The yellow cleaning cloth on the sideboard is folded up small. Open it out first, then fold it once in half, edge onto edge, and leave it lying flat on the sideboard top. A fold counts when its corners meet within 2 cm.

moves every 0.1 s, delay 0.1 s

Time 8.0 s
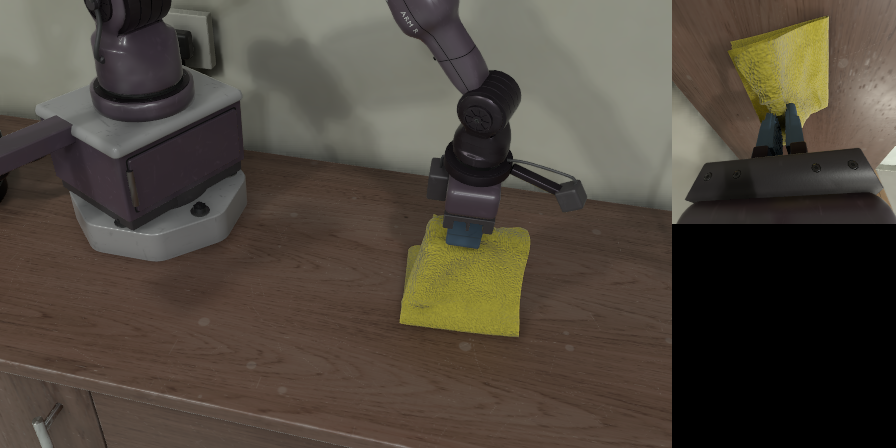C537 R539625403503598521480521404008e486527414

R493497450512500499500
R493506450512500499500
R493516452511500499500
R494524456510500498500
R495532462509500498500
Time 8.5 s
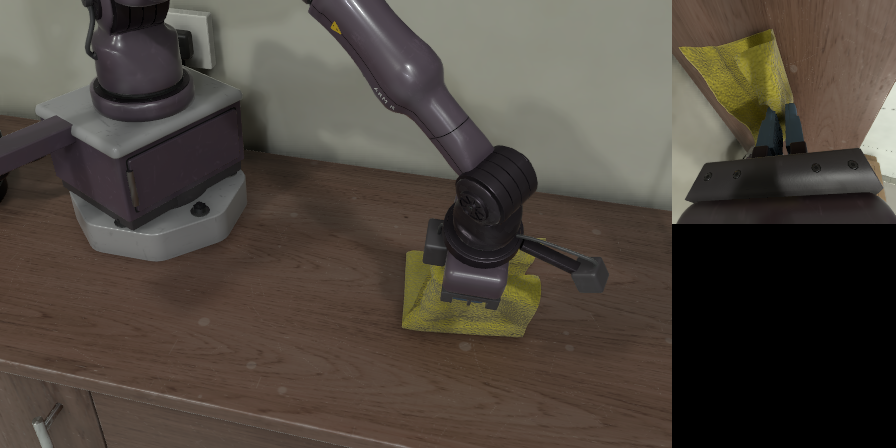C537 R535627377506591542481542411008e482547396

R496536468507500499500
R497535477
R499531484
R500523491
R500515495500500500500
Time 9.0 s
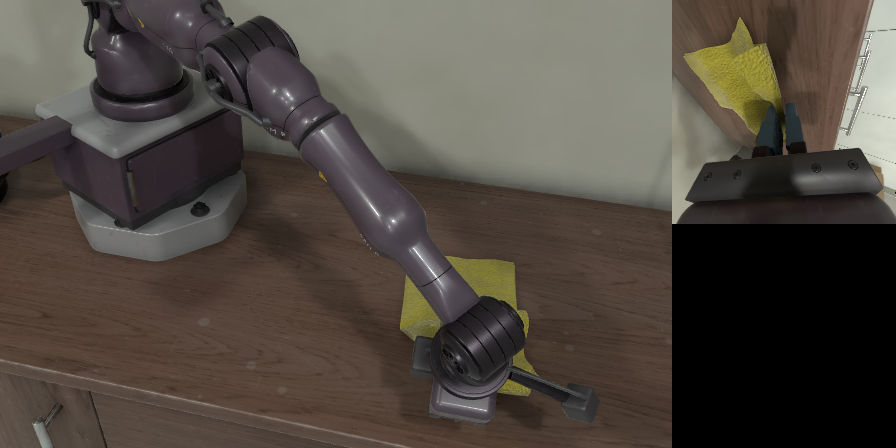C537 R533644364507587550481550415008e484573392

R500508498
R501505499500500500522
R501500500
R500497500
hold
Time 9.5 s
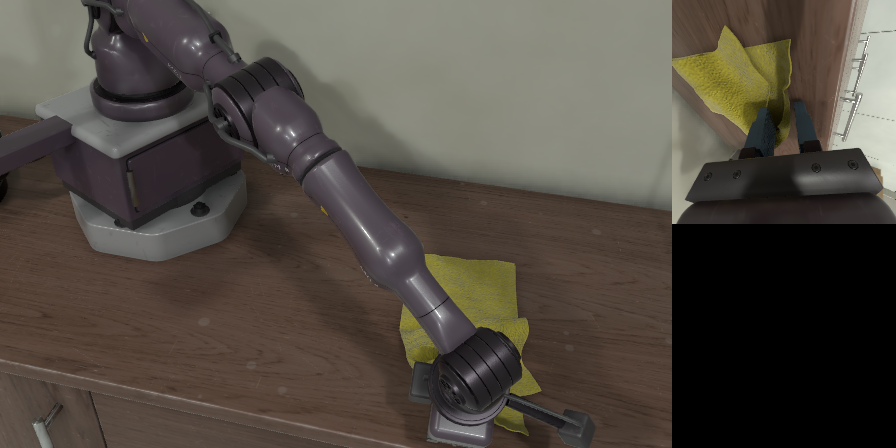C537 R533647363507586550482550415030e484576392

R500499499
hold
hold
hold
hold
R496501499495500500500
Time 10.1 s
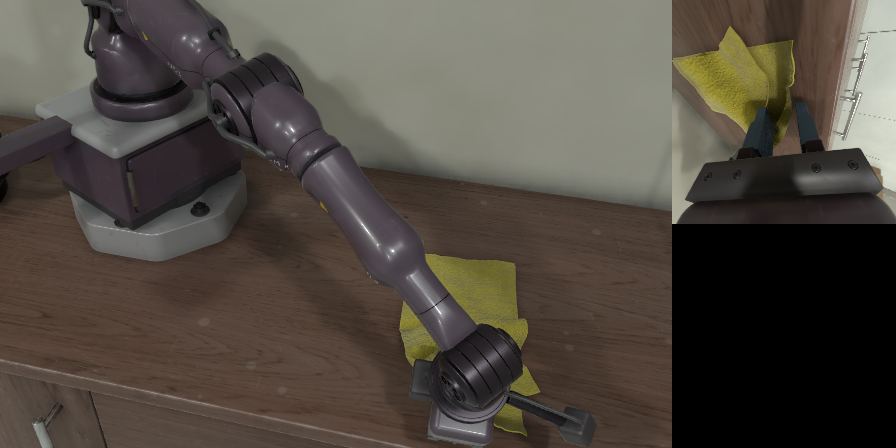C537 R533646363507587549481550415030e484576392

R491503498489500501500
R484504497483500502500
R478505496479500503500
R474499495479497502500
R476492496481493501500
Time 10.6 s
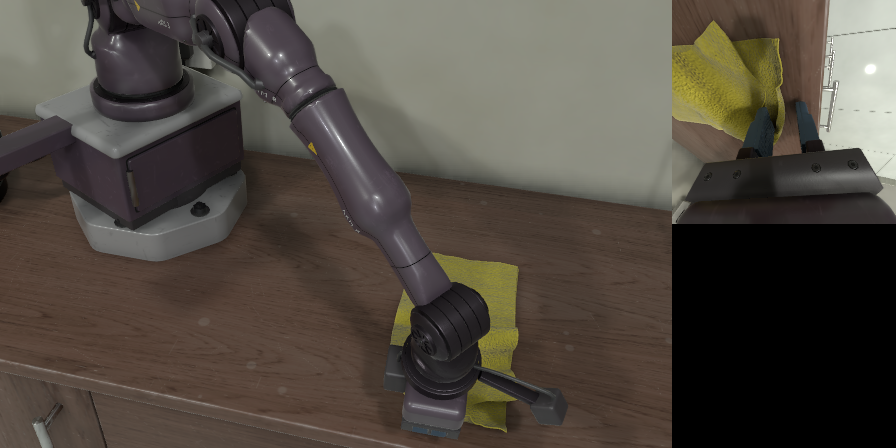C537 R524648361503598522482522404030e482553393

R483481497485484500500
R491472500490476499500
R503474504494470499500
R514482508497467499500
R522490511498465499500
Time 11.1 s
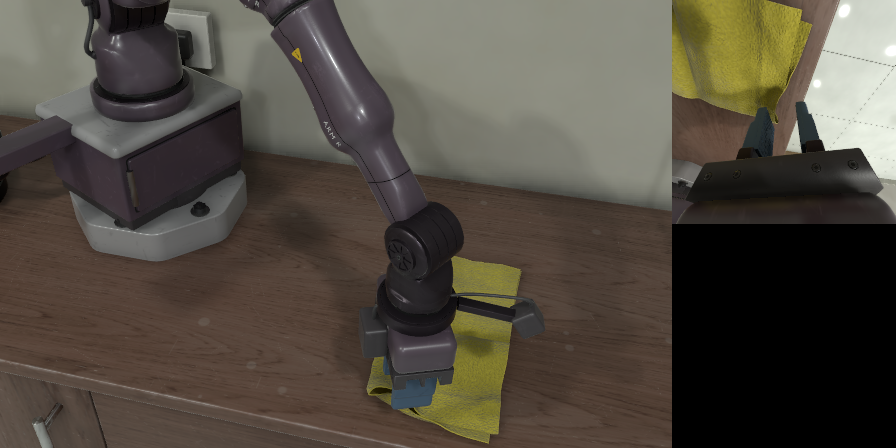C537 R522637362501600505526504403030e480539399

R525494512498465499500
R527496513498465499500
R527497514499465499500
R527497513499465500500
R527497513498465500500
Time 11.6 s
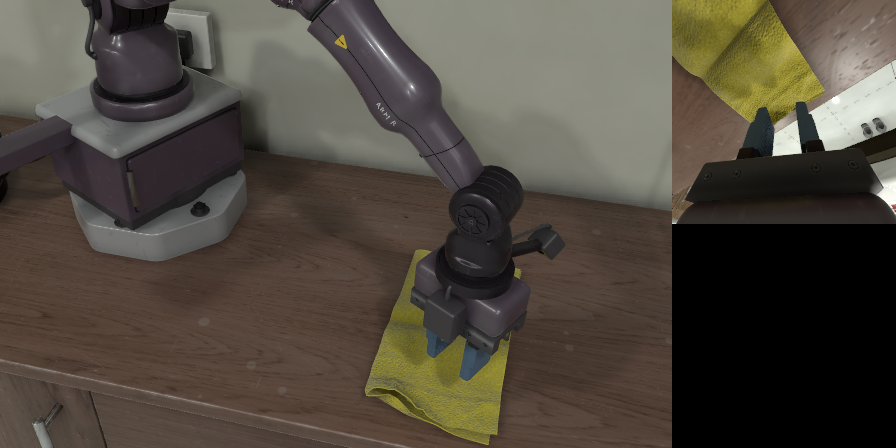C537 R538634369500600501583501444030e484542400

R527500514499465499500
R527504514499465499504
R527510514499466500500
R527515513500468500500
R522514511500475500500
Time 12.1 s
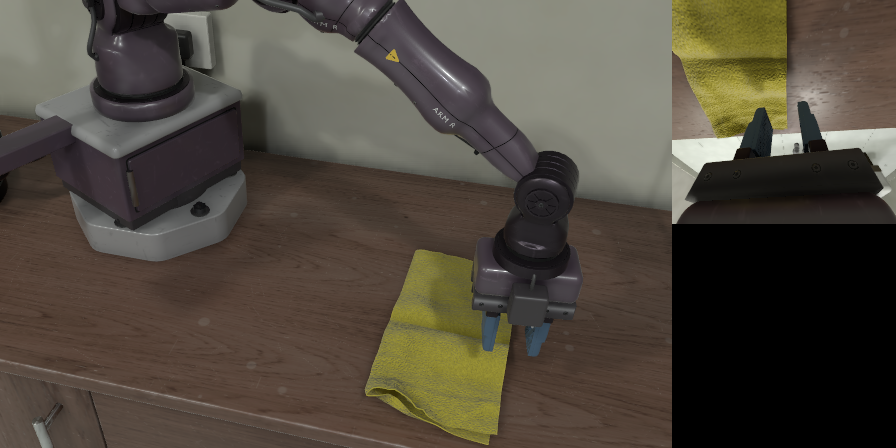C537 R552638376500600500600500502034e491551402

R515510508500484500500
R507505504500492500500
R502503501500497499500
hold
hold
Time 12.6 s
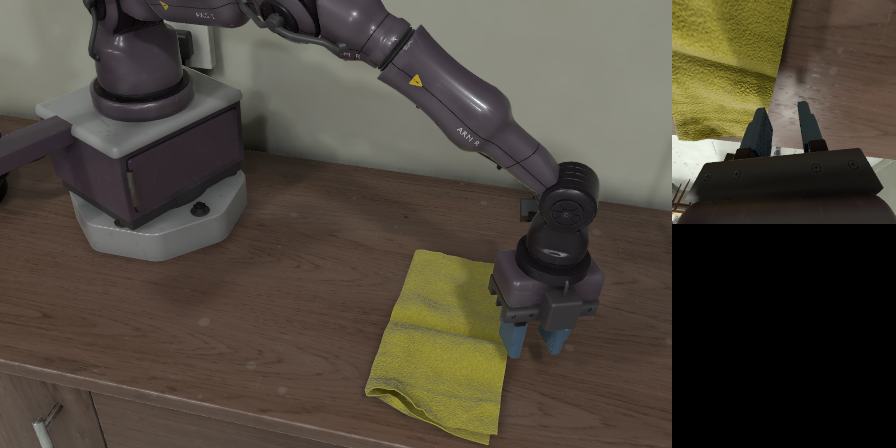C537 R555640378500600500599500514034e494555403

R497502495500505500500
R492505491500510500500
R488509486500515500500
R486510483500517499500
R485511482500518499500
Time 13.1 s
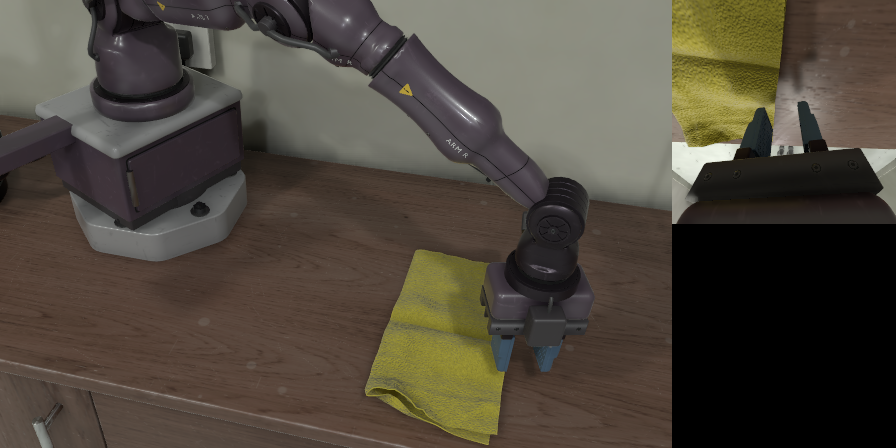C537 R549644372501600500600499491034e492556401

R485511484500518499500
R489512487500514500500
R493512492500508500500
R497511496
R499508499
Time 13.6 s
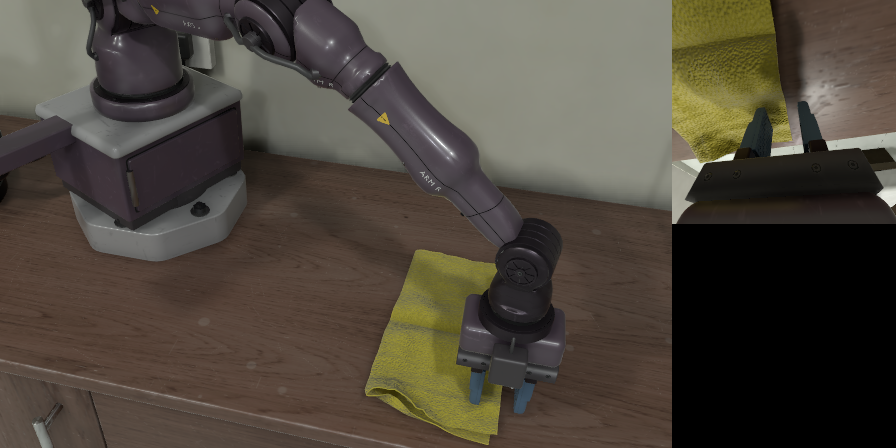C537 R545650367502600500596498474034e490559398

R499505501500500500500
R497502501500500500489
R495500501
R494500502500500500488
R494500502
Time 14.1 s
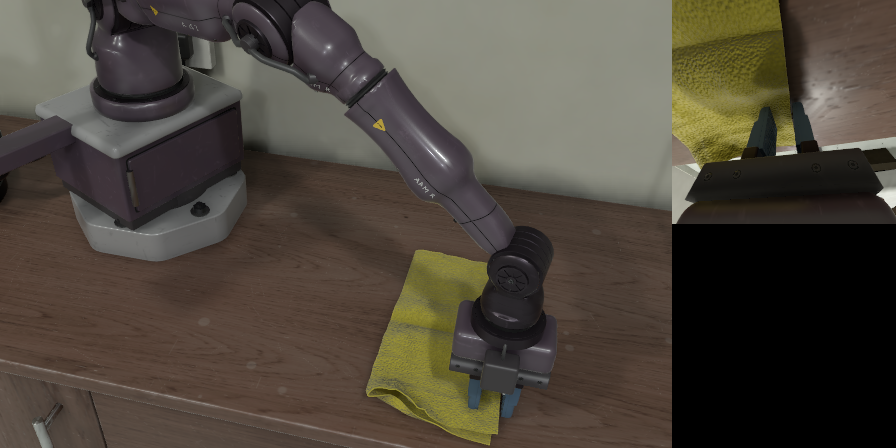C537 R543651368502600500596498474012e489558398

R494500502500500500494
R496500501500500500494
R497502501
R499502501500500500495
R499500501
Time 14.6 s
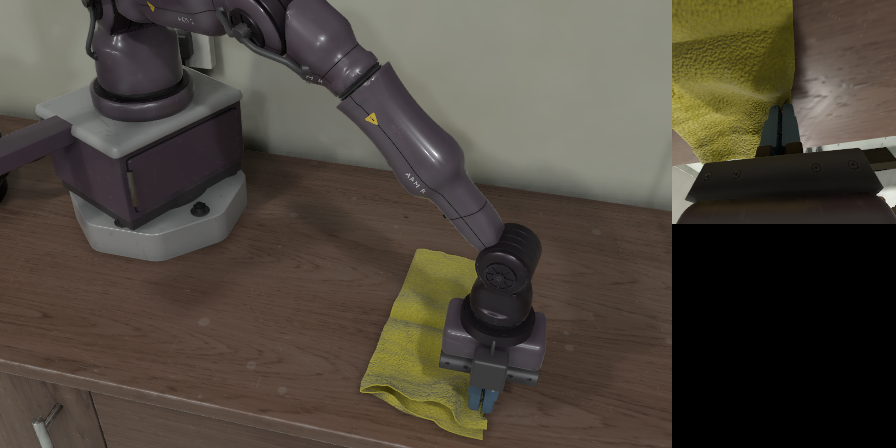C537 R541651368502600499596498474002e488556397

R499494501
R499487500
R499482500
R498483501
R499489500
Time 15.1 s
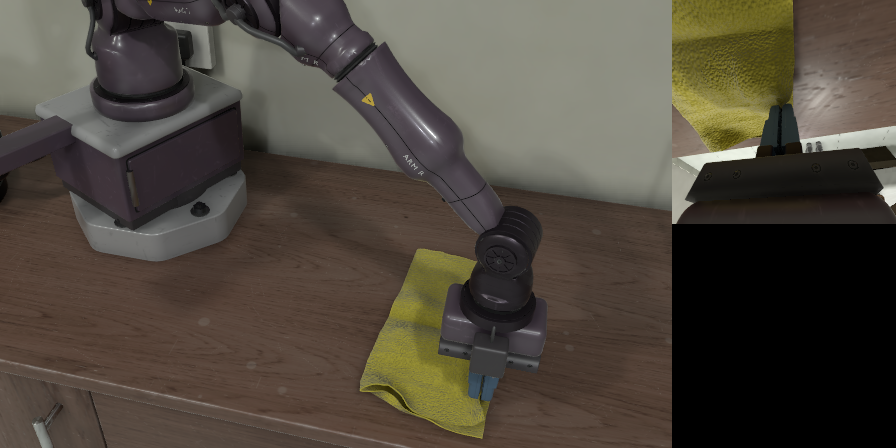C537 R541644368502600499596498474002e487551398

hold
hold
R500500500
R499499500
R496493501
R491485502500501501500
